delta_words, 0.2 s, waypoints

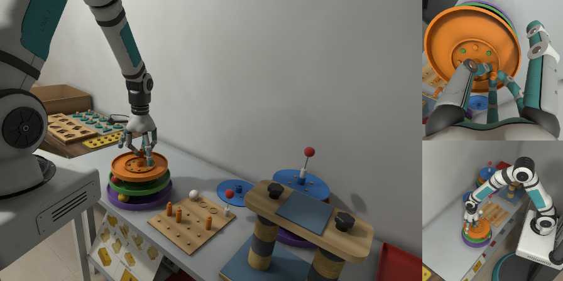R -216 435 831, 0 100 0, 65 -1 76, 14, tips 0 -15 146, 89 -29 146, 9 12 146, -8 12 146, -89 -29 145. Base. Camera 583, 4 40 91, 100 -9 0

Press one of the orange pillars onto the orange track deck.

R right 0 tipaway 0 open 1t500499498i500500500m500501499r500501500l500500500
